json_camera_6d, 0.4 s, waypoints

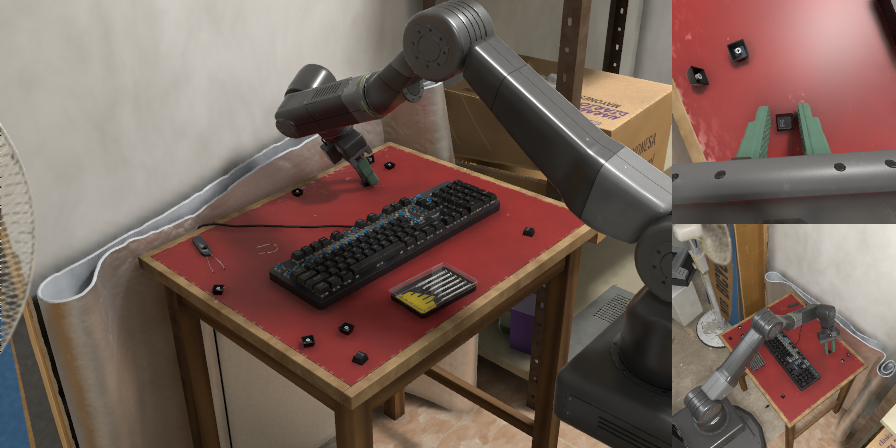R 62 -96 1565, 47 65 60, 43 43 -80, 27. Base. Camera 710, -5 -87 -49
{"arm": {"position": [0.062, -0.096, 1.565], "rotation": [0.772, -0.631, 0.078, 0.429, 0.425, -0.797], "gripper": 0.027}, "base": [0.000, 0.000, 0.000]}

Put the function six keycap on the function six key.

{"arm": {"position": [0.062, -0.095, 1.565], "rotation": [0.771, -0.632, 0.077, 0.429, 0.426, -0.796], "gripper": 0.014}, "base": [0.000, 0.000, 0.000]}
